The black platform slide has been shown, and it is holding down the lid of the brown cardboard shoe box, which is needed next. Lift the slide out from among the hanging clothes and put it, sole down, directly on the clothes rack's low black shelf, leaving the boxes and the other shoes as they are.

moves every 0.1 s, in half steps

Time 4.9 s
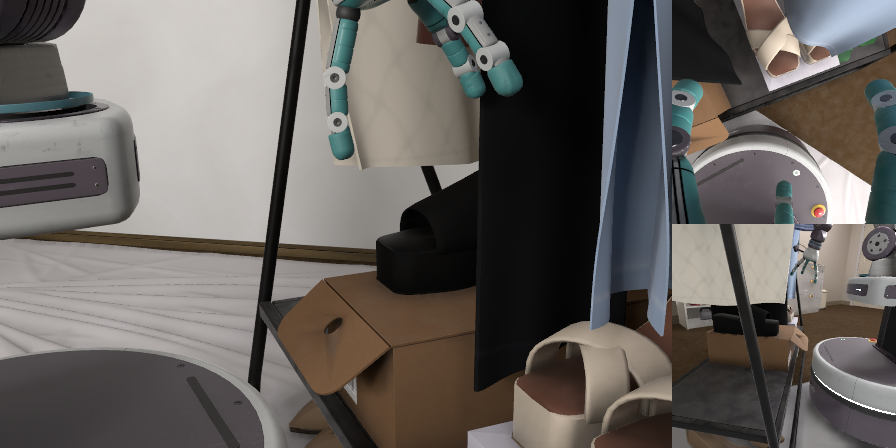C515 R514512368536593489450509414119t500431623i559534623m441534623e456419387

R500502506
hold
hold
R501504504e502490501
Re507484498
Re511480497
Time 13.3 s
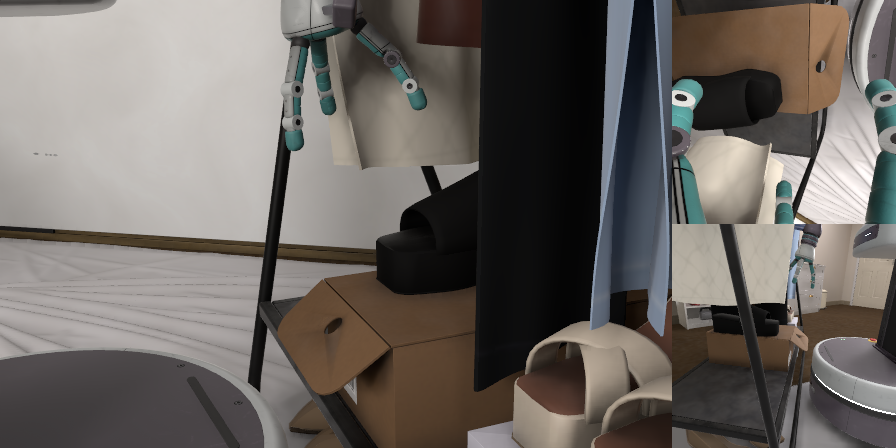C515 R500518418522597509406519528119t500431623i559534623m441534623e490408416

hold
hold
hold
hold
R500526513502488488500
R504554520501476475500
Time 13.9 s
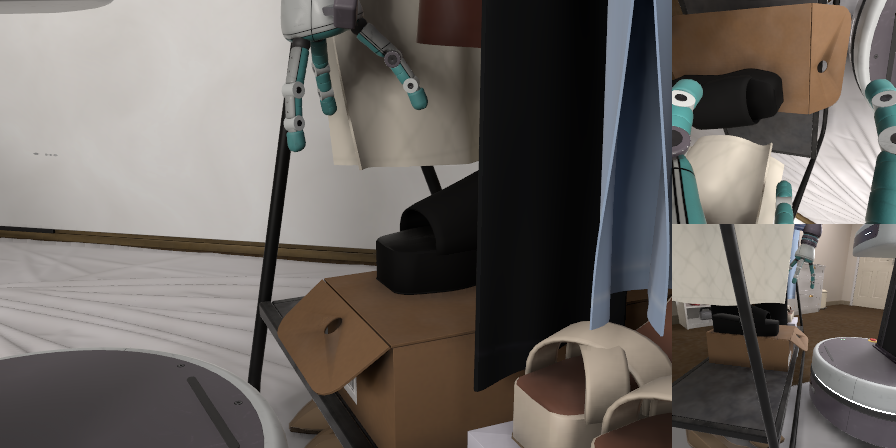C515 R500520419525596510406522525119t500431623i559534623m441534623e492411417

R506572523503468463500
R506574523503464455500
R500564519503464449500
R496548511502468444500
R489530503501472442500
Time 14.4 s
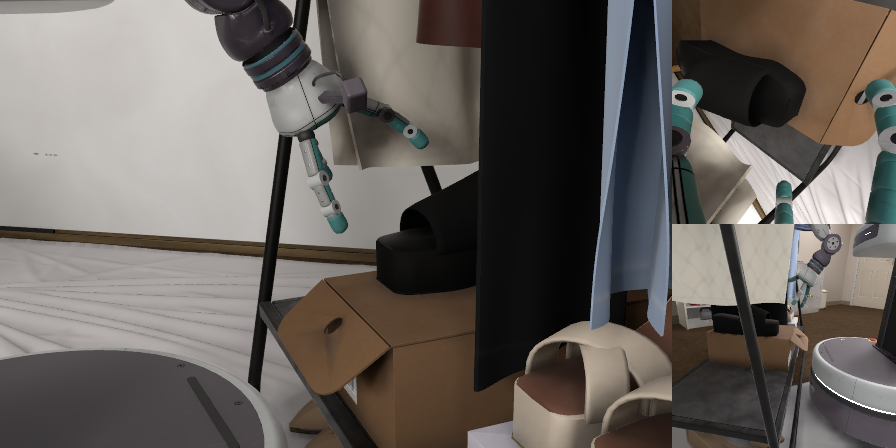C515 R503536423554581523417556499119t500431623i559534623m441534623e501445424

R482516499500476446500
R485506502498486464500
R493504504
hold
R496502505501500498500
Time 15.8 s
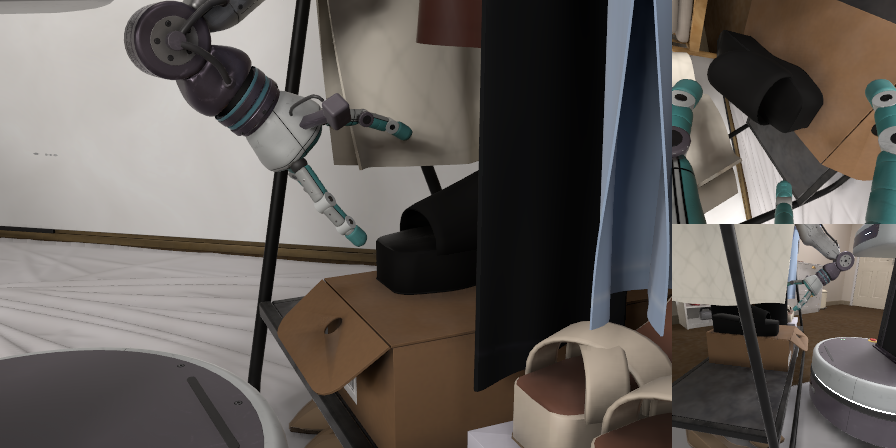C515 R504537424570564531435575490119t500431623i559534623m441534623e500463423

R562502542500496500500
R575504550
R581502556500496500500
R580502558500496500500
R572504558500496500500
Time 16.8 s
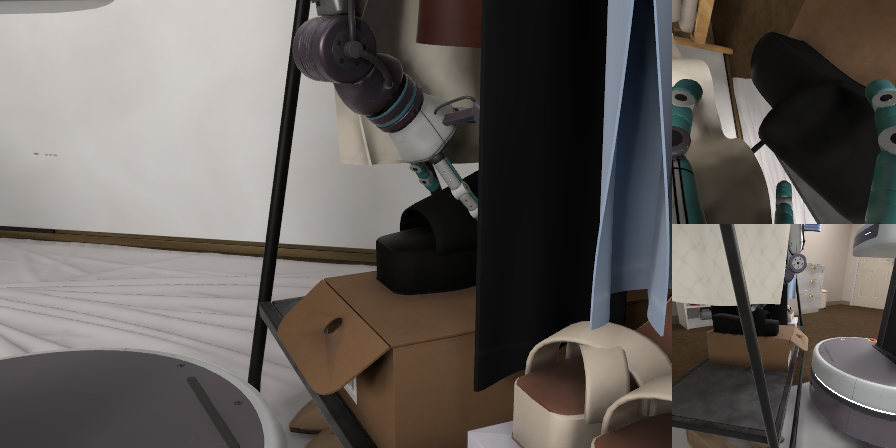C515 R538542447568564535436575486119t500431623i559534623m441534623e499449429

R529522521
R523520515
R512514510
hold
hold
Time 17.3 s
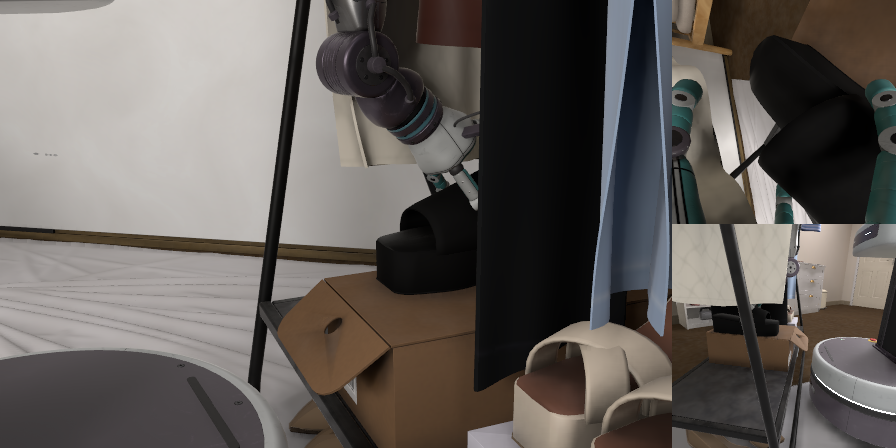C515 R542545449568564535436575486119t500431623i559534623m441534623e498453428

hold
hold
hold
R499500504
hold
hold
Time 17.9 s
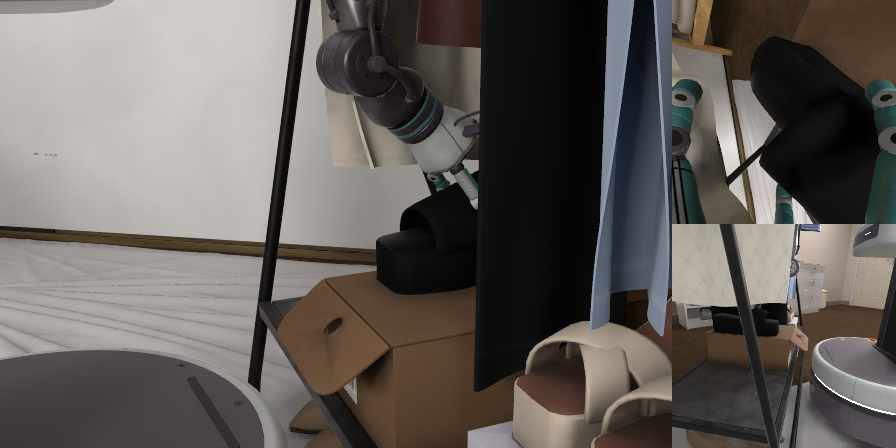C515 R542545449568564535436575486119t500431623i559534623m441534623e499453428

R497502503
hold
hold
hold
hold
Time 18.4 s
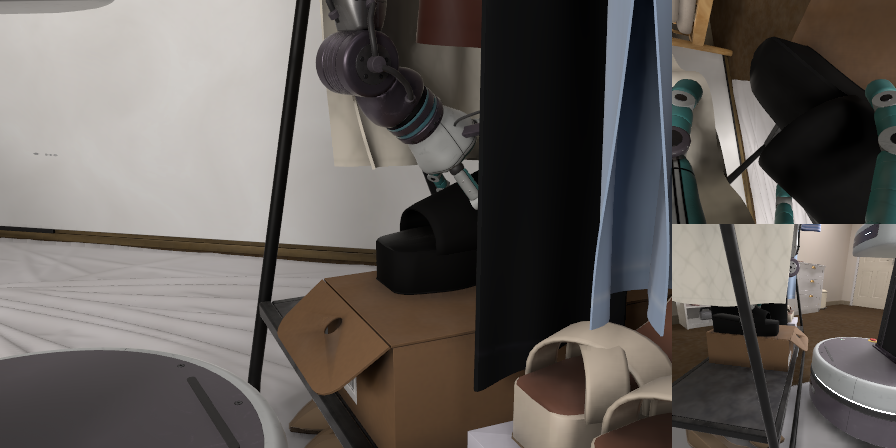C515 R542545449568564535436575486119t500431623i559534623m441534623e499453428

hold
hold
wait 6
Rt500504500i496498500m504498500
Rt500514504i486492504m514492504
Rt500524505i478487505m522487505
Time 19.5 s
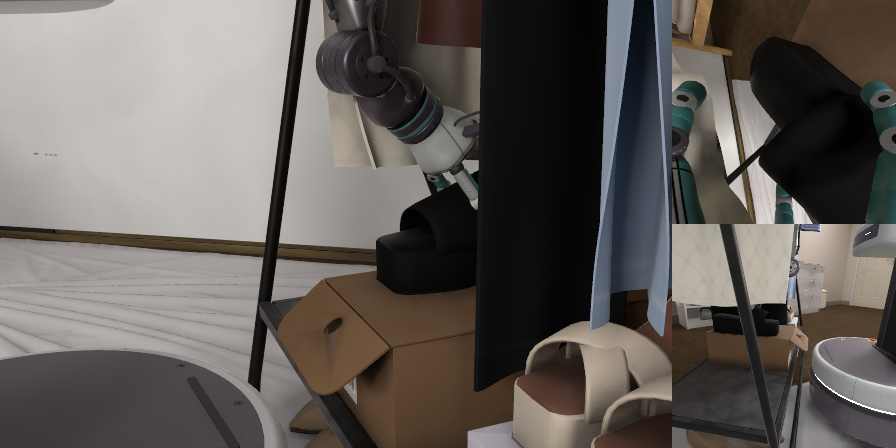C515 R542545449568564535436575486114t500436624i555532624m445532624e499453428

Rt500524504i478487503m522487503
Rt500517501i478487501m522487501
Rt500511499i478487500m522487500
Rt500509498
Rt500510497
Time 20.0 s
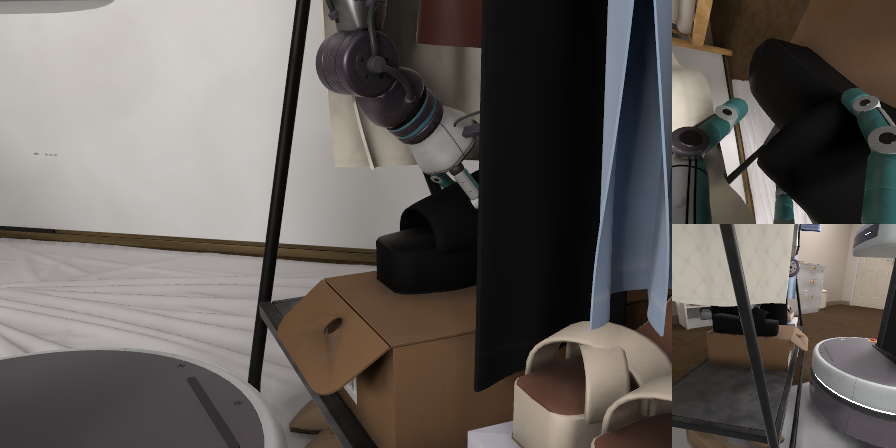C515 R542545449568564535436575486081t500464627i546527627m455526627e499453428

Rt500509496
hold
hold
hold
R498492506
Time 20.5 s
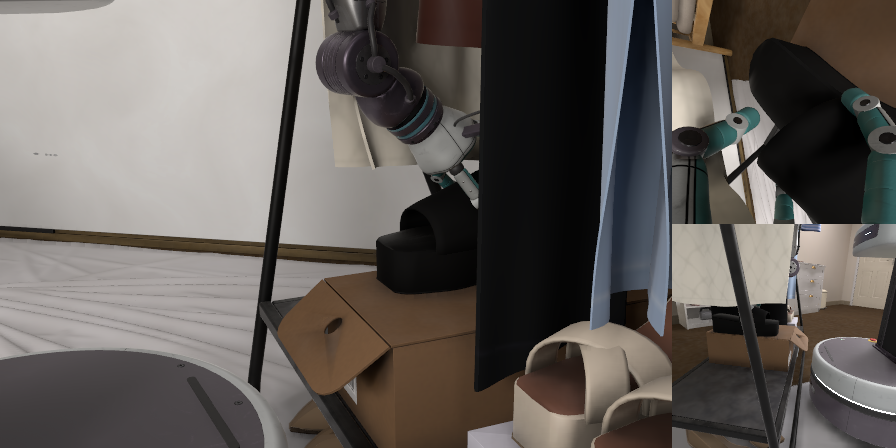C515 R542545449568564535436575486075t500473623i546527627m455526627e499453428

R497482503
R491474501
R484474499
R487480502
R493492504
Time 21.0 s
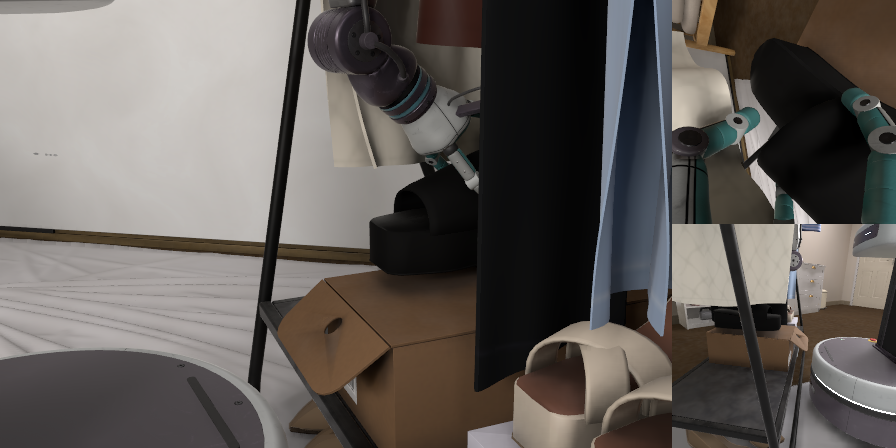C515 R540539448568564535436576486075t500473623i546527627m455526627e499447428

hold
hold
hold
hold
hold
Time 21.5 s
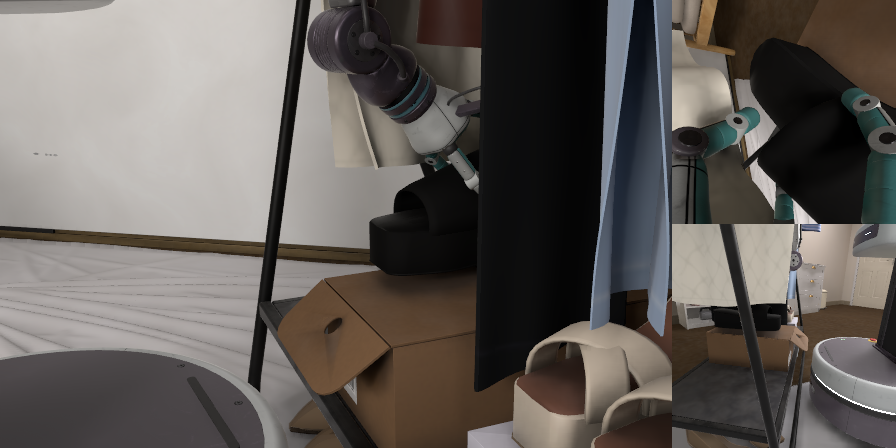C515 R540539448568564535436576486075t500473623i546527627m455526627e499447428

R472500496498498499500
R445500487
R419500479500496500500
R401502474500496500500
R390500468500494500500
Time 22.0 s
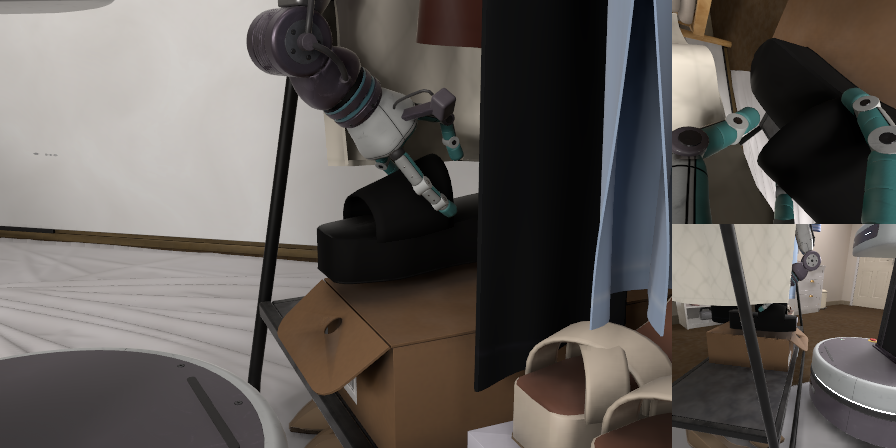C515 R523539442567564537436575484075t500473623i546527627m455526627e498449430

R387500472500494500500
R386502488500488500500
R390502510500480500500
R409502552500470500500
R431502588500464500500
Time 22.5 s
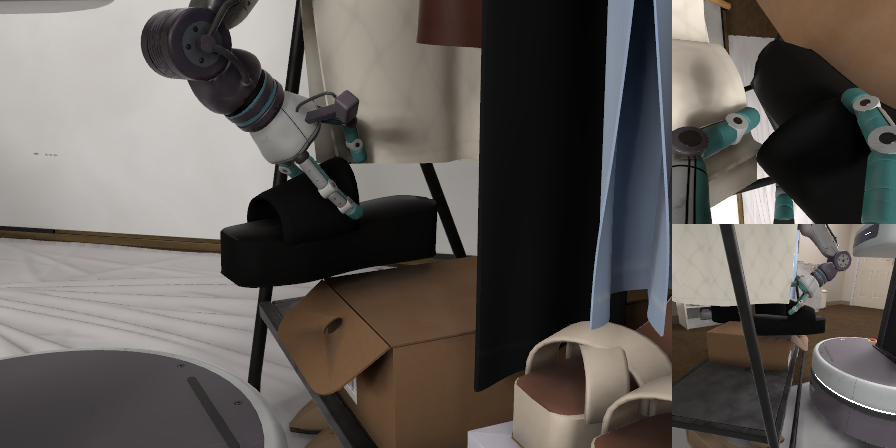C515 R497538445559565548440575473075t500473623i546527627m455526627e491459439

R448502609500462500500
R456502616501464498500
R460506617500466500500
R467516615500472500500
R489542597500482500500
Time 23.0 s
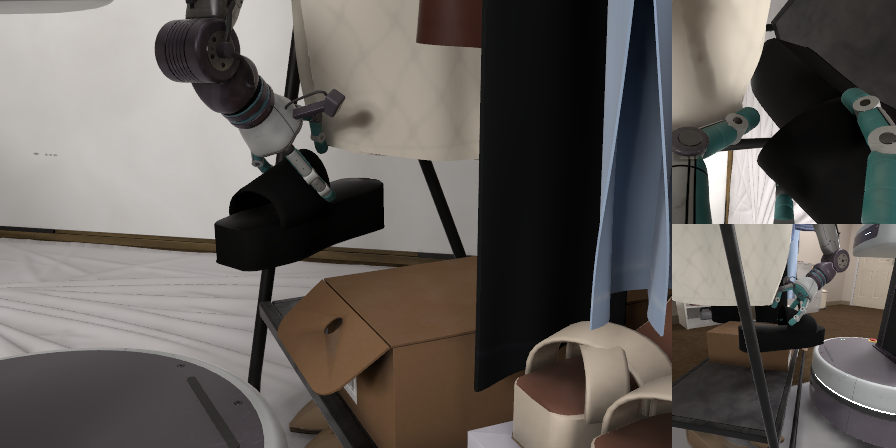C515 R489541472544564563450576457075t500473623i546527627m455526627e476453454

R515568574
R532586552500502500500
R543594538500506500500
R549594530500508500500
R554588527498508499500
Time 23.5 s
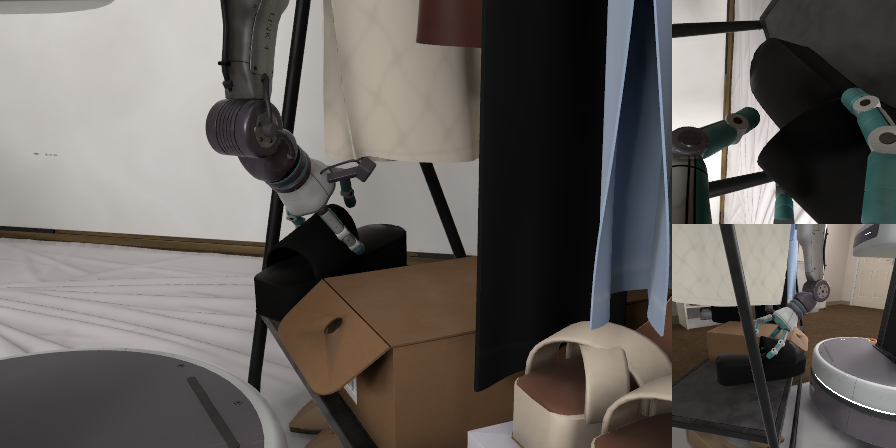C515 R499564483545564562449576459075t500473623i546527627m455526627e474470452

R566570531498510499500
R576550532500512500500
R579532530500512500500
R573524527498510499500
R549524517
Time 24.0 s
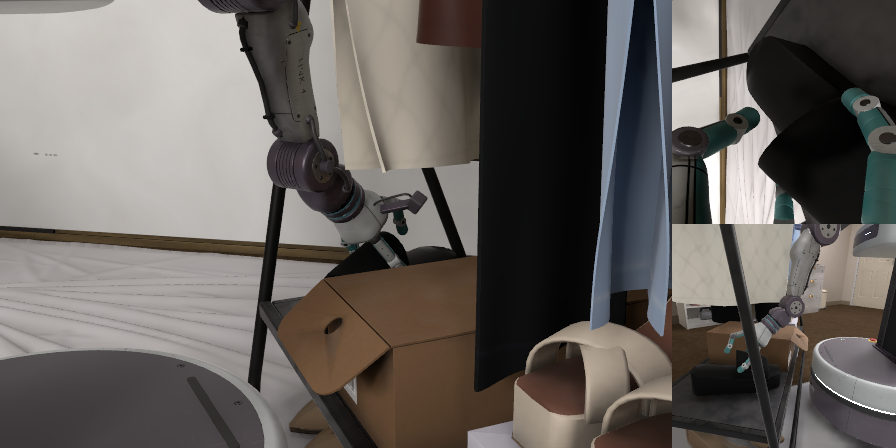C515 R518575490550564558446576463075t500473623i546527627m455526627e475486443

R524526510500504500500
R509520505
hold
hold
hold
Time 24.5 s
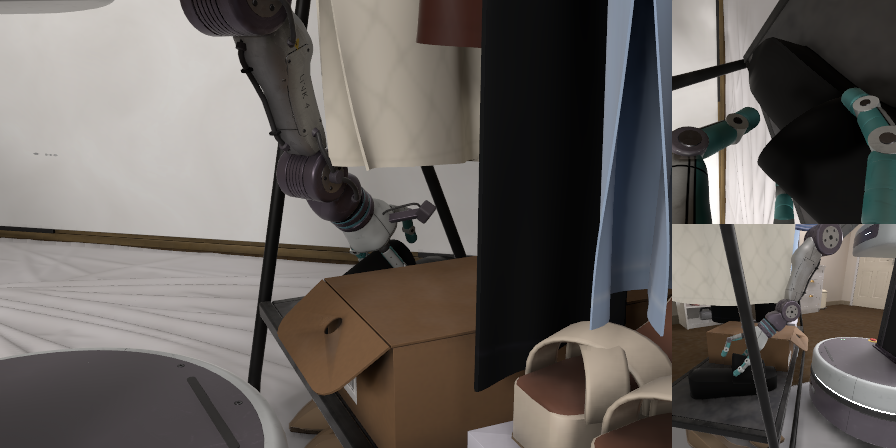C515 R519577490551564558446576464075t500473623i546527627m455526627e473491440

hold
hold
R502506507
hold
R501506504
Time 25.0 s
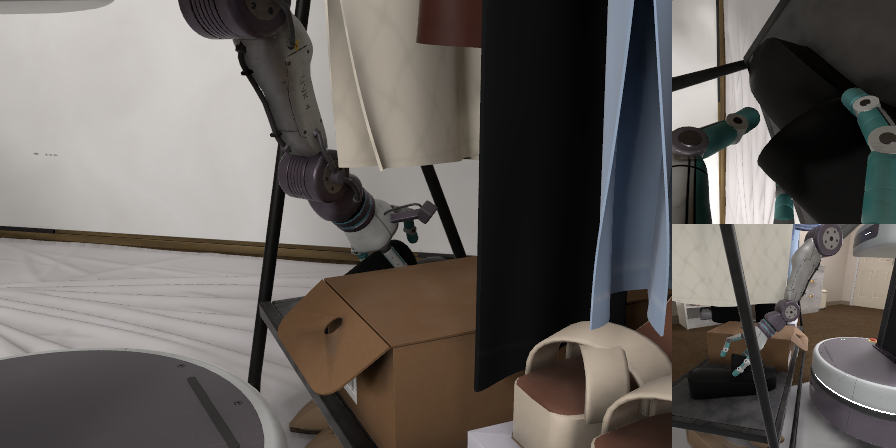C515 R520578490551564557446576464075t500473623i546527627m455526627e473492439

hold
hold
hold
hold
hold
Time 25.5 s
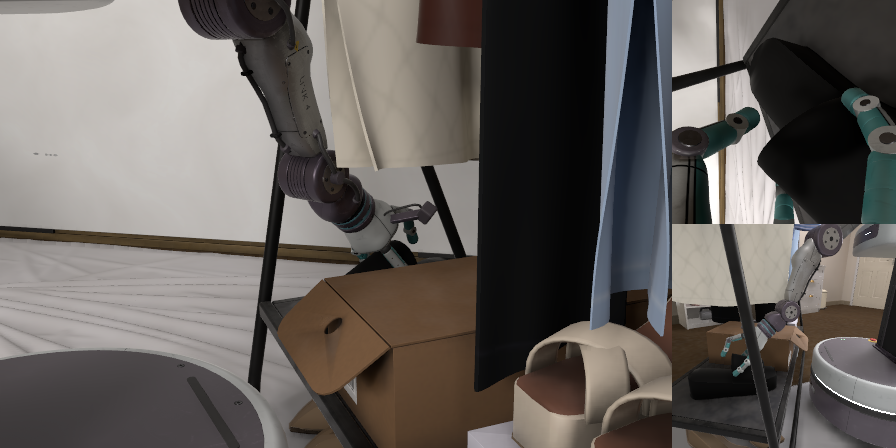C515 R520578490551564557446576464076t500473623i547527627m454526627e473492439

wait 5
Ri483490501m517490501
Ri493496501m506496501
Rt500499500i501500500m499500500
Rt500497500i503501501m498501501
Rt500494500m498501501
Rt500475500i506503499m493504499
R490494497t500465500i507504497m492505497
R480482490t500469500i508504497m491505496
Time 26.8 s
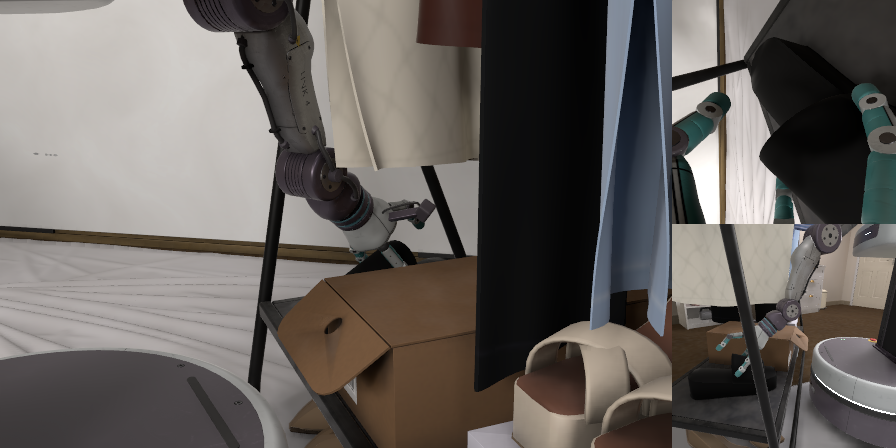C515 R519576489551564558446576464107t500444624i554531626m447531626e473490440

R468470482498498499500i506503497
R457466476498496499500t500492499i504502498m496503498
R441468476500494500500
R425476477500492500500i502501499m498501499
R413484476500488500500
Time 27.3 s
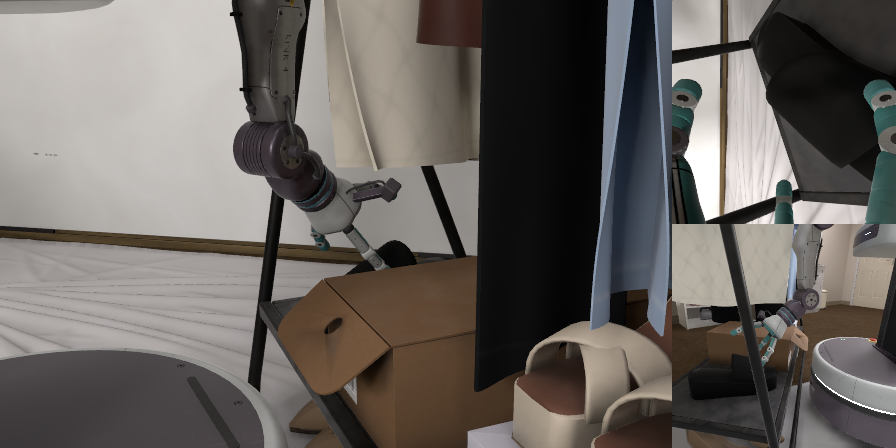C515 R505567482548564560448576461119t500431623i559534623m441534623e476477447

R406488478500486500500
R408490478500484500500
R414492482500484500500
R429496485500486500500
R447498490500490500500
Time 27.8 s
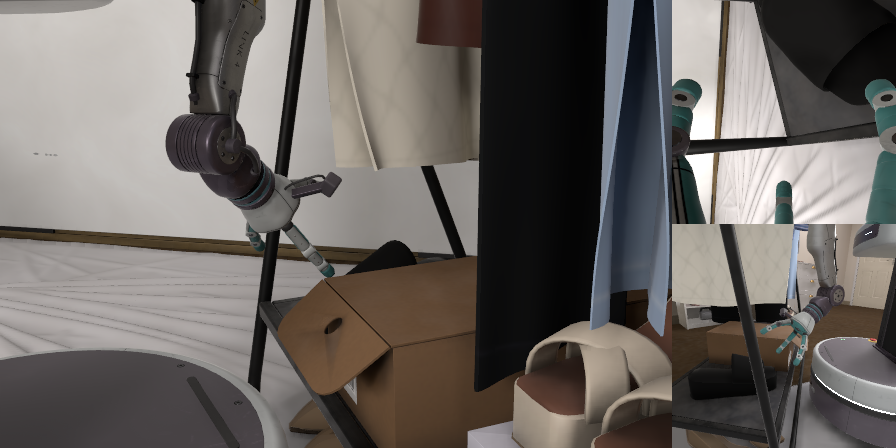C515 R485564476540564565453576454119t500431623i559534623m441534623e470475453

R470500497500494500500
R485502502
hold
hold
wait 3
R496502501
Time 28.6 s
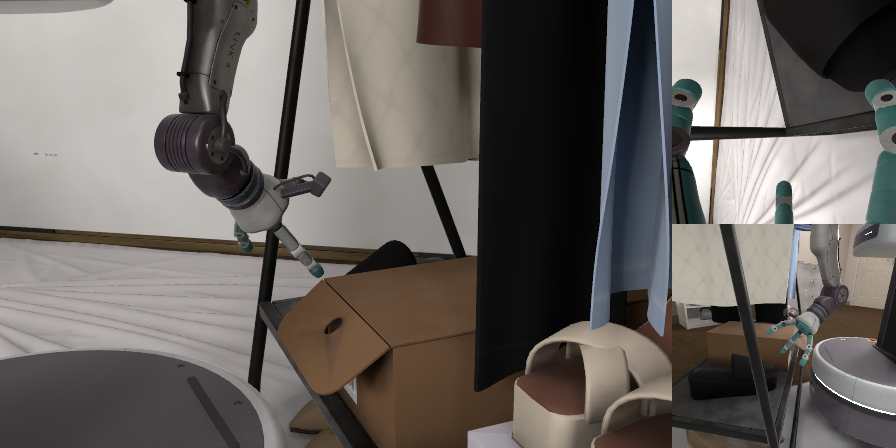C515 R482564476539564566454576454119t500431623i559534623m441534623e468475454

hold
hold
hold
hold
hold
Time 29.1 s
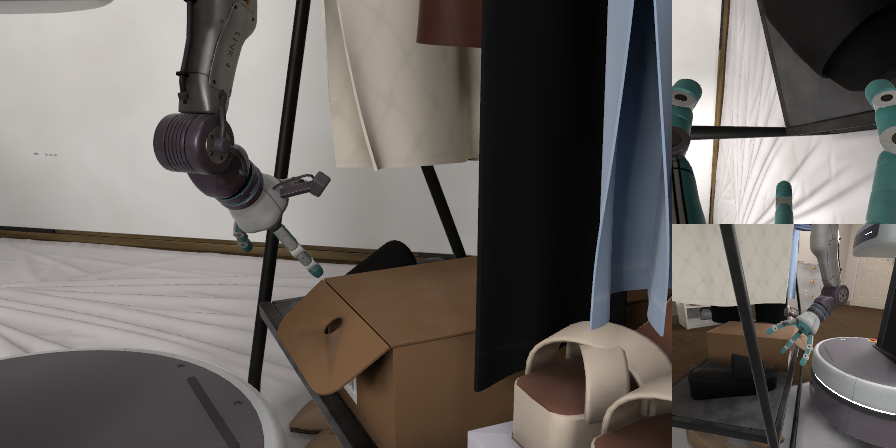C515 R482564476539564566454576454119t500431623i559534623m441534623e468475454

hold
hold
hold
hold
hold
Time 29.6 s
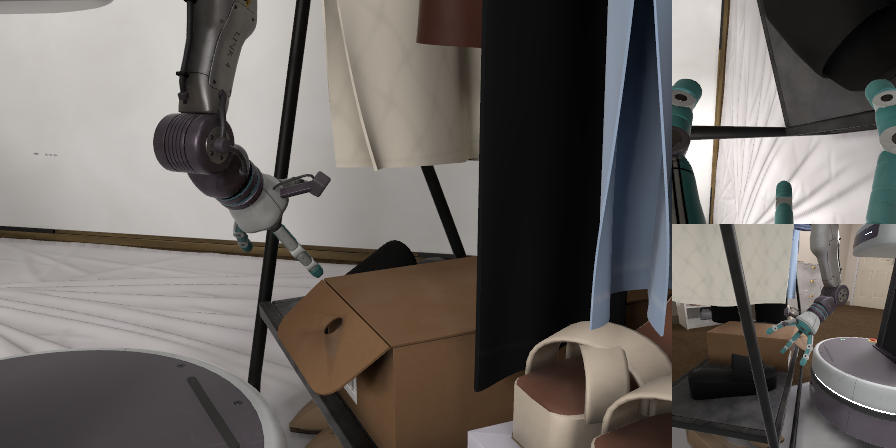C515 R482564476539564566454575454119t500431623i559534623m441534623e468475454

done
